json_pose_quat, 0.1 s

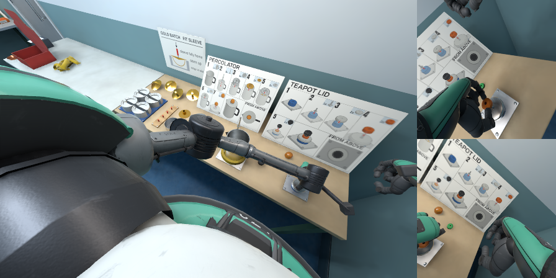R 452 -332 999, 1 1 -100, 100 0 1, 6, tips 17 31 106, 18 63 108, 7 43 74, -10 40 66, -21 39 59. L 419 -200 857, 0 0 -100, -91 42 0, 10, tips 18 -29 106, 18 -64 108, 6 -45 64, -10 -41 58, -22 -41 52. Base. Head 31 54. Camera 70 37 1432, 49 30 -82, 51 -86 -1
{"right": {"position": [0.452, -0.332, 0.999], "rotation": [0.001, 0.706, 0.709, 0.006], "gripper": 0.006, "thumb": [0.017, 0.031, 0.106], "index": [0.018, 0.063, 0.108], "middle": [0.007, 0.043, 0.074], "ring": [-0.010, 0.040, 0.066], "little": [-0.021, 0.039, 0.059]}, "left": {"position": [0.419, -0.200, 0.857], "rotation": [0.002, -0.538, 0.843, 0.001], "gripper": 0.010, "thumb": [0.018, -0.029, 0.106], "index": [0.018, -0.064, 0.108], "middle": [0.006, -0.045, 0.064], "ring": [-0.010, -0.041, 0.058], "little": [-0.022, -0.041, 0.052]}, "base": [0.000, 0.000, 0.000], "head": [0.538, 0.947]}

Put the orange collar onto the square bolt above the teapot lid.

{"right": {"position": [0.452, -0.332, 0.998], "middle": [0.007, 0.043, 0.075], "ring": [-0.010, 0.040, 0.065]}, "left": {"position": [0.419, -0.200, 0.854], "rotation": [0.001, -0.533, 0.846, -0.002], "gripper": 0.000, "thumb": [0.017, -0.031, 0.105], "index": [0.018, -0.059, 0.106], "little": [-0.021, -0.041, 0.052]}}
